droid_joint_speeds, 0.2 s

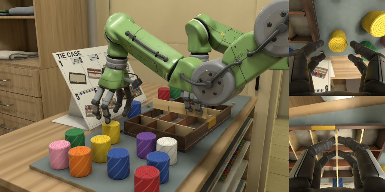R joints -22 -27 72 67 122 145 60, 420 -61 98, 0 0 -100, 10 99 0, 0, tips 19 -7 145, 18 6 146, -18 6 146, -18 -7 145. L joints -7 30 5 81 129 136 40, 619 129 103, 16 -2 -99, 11 99 0, 57, tips 18 36 146, 18 -36 147, -18 -36 147, -18 36 147. Torso joints 808. Base. Camera 129 771 386, 49 -83 -27, -86 -51 0

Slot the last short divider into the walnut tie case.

[0.00, -0.01, -0.15, 0.19, 0.11, -0.15, 0.16, 1.00, 0.000, 0.000, 0.000, 0.000, 0.000, 0.000, 0.000, 0.000, 0.000, 0.000, 0.000, 0.000, 0.01, 0.02, -0.04, -0.03, 0.06, -0.09, 0.07, 0.55, 0.000, 0.000, 0.000, 0.000, 0.000, 0.000, 0.000, 0.000, 0.000, 0.000, 0.000, 0.000, -0.001, 0.000, 0.000, 0.00]
